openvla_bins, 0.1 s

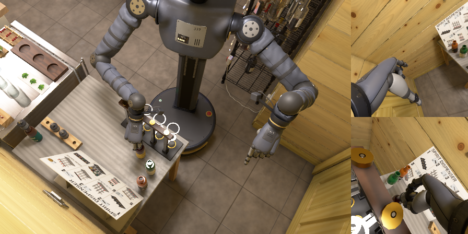R -169 113 1331, -6 42 91, -12 90 -42, 27, tips 15 26 124, 23 67 125, 6 69 125, -9 41 57, -20 38 54. L 277 112 1021, -5 42 91, 51 -77 38, 72, tips 15 12 123, 15 -106 124, 6 -44 74, -10 -40 66, -21 -39 60. Base. Camera 1463, 4 -42 -91

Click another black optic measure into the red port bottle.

128 130 133 128 128 128 32 128 128 128 128 128 128 128 128 128 128 128 128 128 128 128 128 128 128 128 128 128 190 128 128 128 128 128 128 128 128 128 128 128 128 128 128 128 128 128 128
